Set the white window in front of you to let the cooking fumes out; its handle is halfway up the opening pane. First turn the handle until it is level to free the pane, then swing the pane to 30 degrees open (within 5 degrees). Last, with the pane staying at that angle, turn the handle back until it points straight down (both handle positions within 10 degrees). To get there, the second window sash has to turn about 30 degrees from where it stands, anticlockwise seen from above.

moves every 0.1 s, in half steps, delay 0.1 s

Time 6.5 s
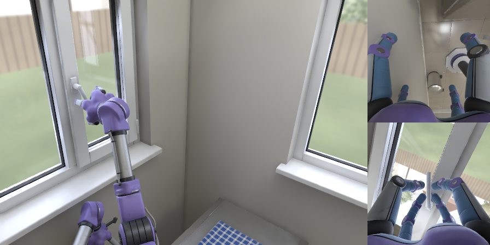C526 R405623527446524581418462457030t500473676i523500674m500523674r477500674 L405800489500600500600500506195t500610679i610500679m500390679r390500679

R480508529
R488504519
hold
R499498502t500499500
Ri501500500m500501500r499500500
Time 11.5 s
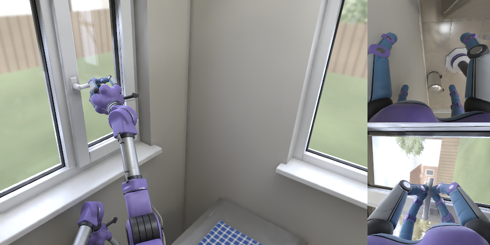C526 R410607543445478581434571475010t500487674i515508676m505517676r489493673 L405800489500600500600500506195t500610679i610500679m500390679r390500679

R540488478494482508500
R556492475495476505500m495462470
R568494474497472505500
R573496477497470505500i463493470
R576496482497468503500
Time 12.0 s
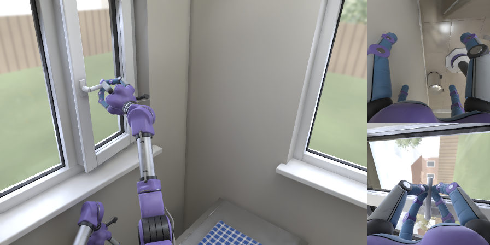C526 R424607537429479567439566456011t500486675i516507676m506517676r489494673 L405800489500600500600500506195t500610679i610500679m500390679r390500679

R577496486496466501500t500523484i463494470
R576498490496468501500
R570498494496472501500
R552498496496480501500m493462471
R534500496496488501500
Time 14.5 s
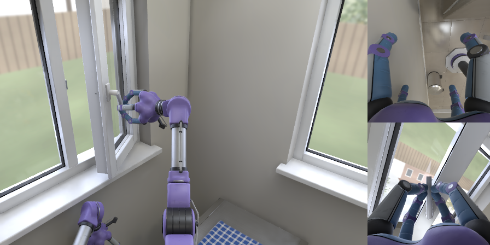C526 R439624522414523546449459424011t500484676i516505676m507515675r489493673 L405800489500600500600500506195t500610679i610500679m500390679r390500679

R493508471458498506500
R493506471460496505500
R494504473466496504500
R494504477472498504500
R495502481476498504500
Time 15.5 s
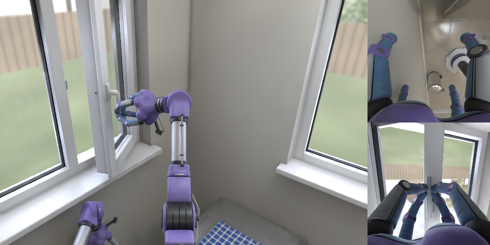C526 R438625516412532536452434442011t500484676i516505676m507515675r489493673 L405800489500600500600500506195t500610679i610500679m500390679r390500679

R498502492498498499500t500525482i464496470m495465472r530507475
R499502494500498498500t500513489i476496481m496478482r518507485
R497502497500498500500t500491499i504496497m496505498r491507500
R500502498500498500500t500476502i524496502m496525503r471507505
R502500500502498500500t500475504i527496504m496529505r467508507
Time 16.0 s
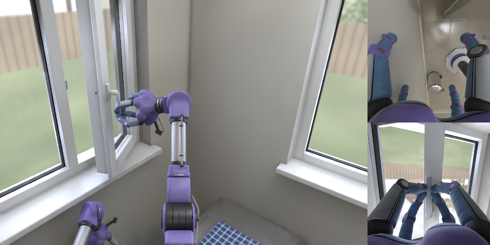C526 R438626516412532536452435441037t500469676i527502676m503527676r474498675 L406800489500600500600500506195t500610679i610500679m500390679r390500679

R502498501504498499500t500480504i524497505m495527505r468505506
R506498499t500492502i511499502m497511502r488501502
R515496494m498502500r498500500
R532490486t500501500r504500500
R549482480t500501500
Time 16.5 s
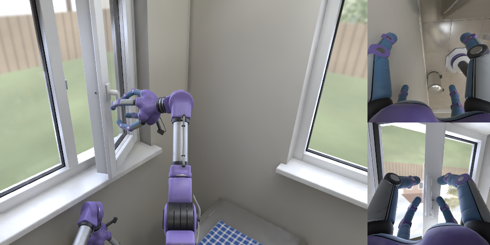C526 R443624514412531536452436439067t500457679i543500679m500544679r456500679 L405800489500600500600500506195t500610679i610500679m500390679r390500679

R568476474
R575474470
R571476471
R558480476
R539486483
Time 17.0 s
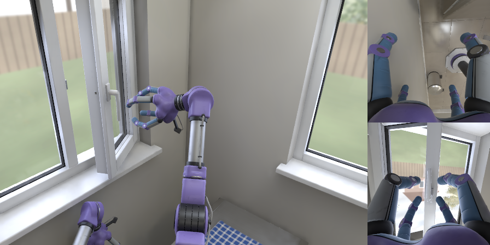C526 R459618507412531536452436439066t500457679i543500679m500543679r457500679 L405800489500600500600500506195t500610679i610500679m500390679r390500679

R524492490
R509496496
hold
hold
hold
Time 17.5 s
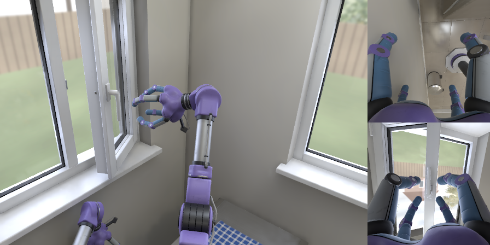C526 R462617506412531536452436439066t500457679i543500679m500543679r457500679 L405800489500600500600500506195t500610679i610500679m500390679r390500679

hold
hold
hold
hold
hold
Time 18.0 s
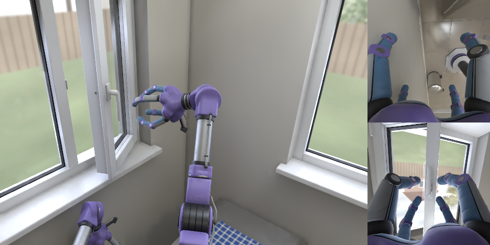C526 R462617506412531536452436439066t500457679i543500679m500543679r457500679 L405800489500600500600500506195t500610679i610500679m500390679r390500679

hold
hold
hold
hold
hold
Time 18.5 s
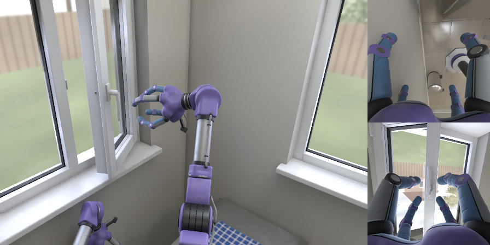C526 R462617506412531536452436439066t500457679i543500679m500543679r457500679 L405800489500600500600500506195t500610679i610500679m500390679r390500679

hold
hold
hold
hold
hold
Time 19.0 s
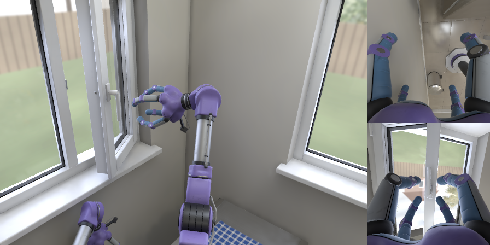C526 R462617506412531536452436439066t500457679i543500679m500543679r457500679 L405800489500600500600500506195t500610679i610500679m500390679r390500679

done
